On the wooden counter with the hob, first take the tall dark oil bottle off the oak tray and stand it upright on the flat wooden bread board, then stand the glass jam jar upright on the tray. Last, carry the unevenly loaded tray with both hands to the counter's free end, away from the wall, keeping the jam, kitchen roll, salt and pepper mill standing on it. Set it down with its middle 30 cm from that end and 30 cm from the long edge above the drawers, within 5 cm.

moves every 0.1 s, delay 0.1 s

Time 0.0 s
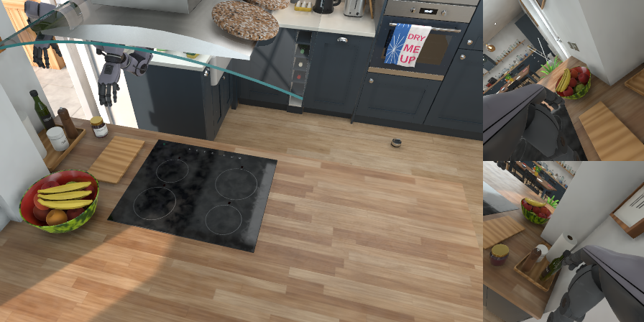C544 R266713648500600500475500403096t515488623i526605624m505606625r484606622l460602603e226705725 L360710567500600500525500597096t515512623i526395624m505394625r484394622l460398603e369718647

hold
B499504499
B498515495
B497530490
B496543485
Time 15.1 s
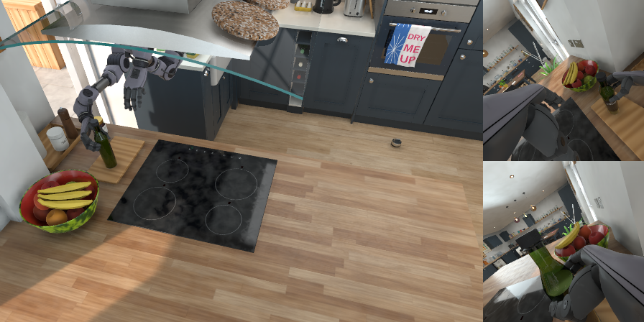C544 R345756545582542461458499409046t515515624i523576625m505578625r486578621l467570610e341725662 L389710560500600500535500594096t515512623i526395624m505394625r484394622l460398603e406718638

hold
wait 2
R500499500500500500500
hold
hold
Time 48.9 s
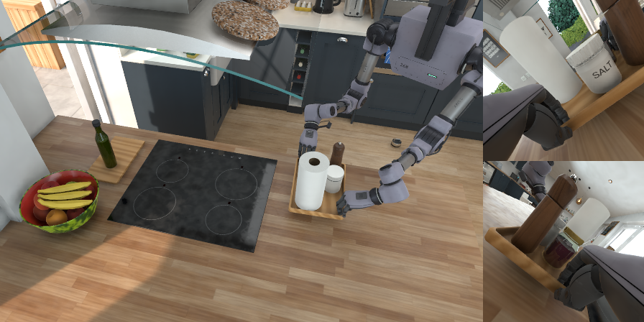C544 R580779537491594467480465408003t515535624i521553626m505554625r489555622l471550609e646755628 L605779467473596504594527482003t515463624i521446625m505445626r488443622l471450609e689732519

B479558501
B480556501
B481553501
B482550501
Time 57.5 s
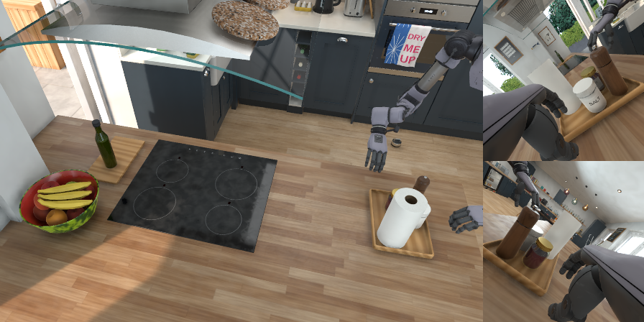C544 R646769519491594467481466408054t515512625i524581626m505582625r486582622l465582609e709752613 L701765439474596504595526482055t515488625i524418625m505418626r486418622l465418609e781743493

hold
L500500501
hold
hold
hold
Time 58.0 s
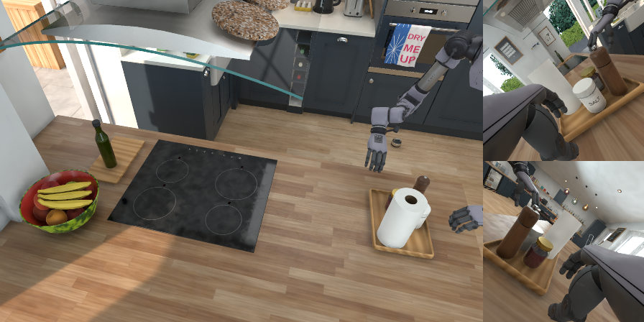C544 R646769519491594467481466408054t515512625i524581626m505582625r486582622l465582609e709752613 L701765439474596504595526482055t515488625i524418625m505418626r486418622l465418609e781743494

hold
hold
hold
hold
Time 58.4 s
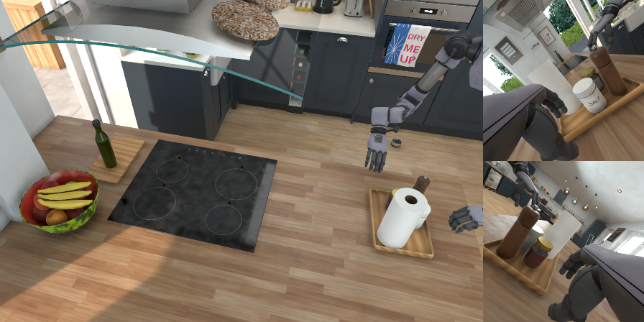C544 R646769519491594467481466408054t515512625i524581626m505582625r486582622l465582609e709752613 L701765439474596504595526482055t515488625i524418625m505418625r486418622l465418609e781743494

hold
hold
hold
hold
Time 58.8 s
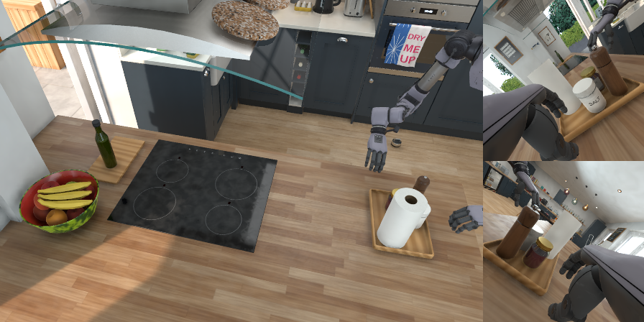C544 R646769519491594467481466408054t515512625i524581626m505582625r486582622l465582609e709752613 L701765439474596504595526482055t515488625i524418625m505418626r486418622l465418609e781743494

done
